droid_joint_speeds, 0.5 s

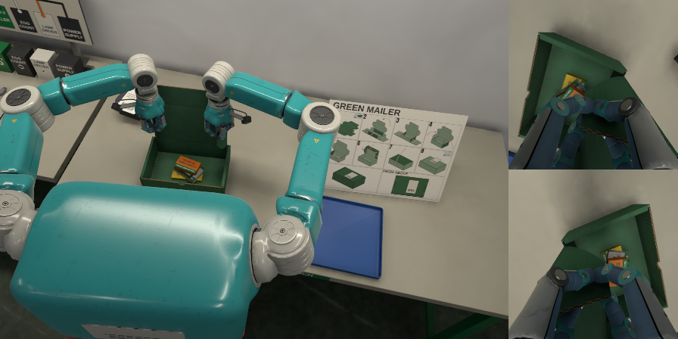R joints 87 35 -73 86 -86 90 136, 478 -89 1041, -4 0 -100, -37 93 1, 1, tips 0 -7 121, 8 0 121, 0 7 122, -8 0 121. L joints 80 36 -63 88 -94 97 133, 479 108 1041, -2 0 -100, 40 92 -1, 1, tips 0 6 120, 8 0 121, 0 -8 121, -9 0 121. Torso joints 510. Base. Camera -297 -189 1983, 57 -1 -82, 7 -100 6

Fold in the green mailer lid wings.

[0.00, 0.07, 0.03, 0.08, 0.01, 0.02, -0.39, 0.96, -0.002, -0.042, 0.026, 0.057, 0.000, 0.039, -0.004, 0.060, 0.046, -0.059, 0.001, 0.043, 0.00, 0.07, 0.01, 0.07, 0.03, 0.01, -0.39, 0.72, 0.000, 0.083, 0.035, 0.101, -0.001, 0.054, 0.000, -0.101, 0.054, -0.101, 0.000, 0.056, 0.000, 0.000, 0.000, 0.000]
